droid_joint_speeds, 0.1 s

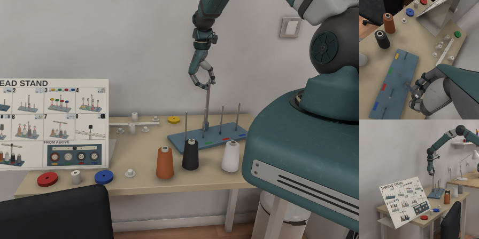R joints 33 49 81 50 -72, 506 -324 1001, -47 -38 -80, 62 50 -60, 14, tips 14 30 124, 24 61 125, 6 57 126. Torso joints 760. Base. Camera 22 497 1309, 54 -72 -44, -79 -61 3

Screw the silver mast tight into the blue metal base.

[0.02, 0.01, -0.05, 0.05, 0.37, 1.00, -0.005, -0.062, 0.015, 0.015, 0.035, 0.011, 0.001, 0.036, 0.011, 0.000, 0.000, 0.000, 0.00]
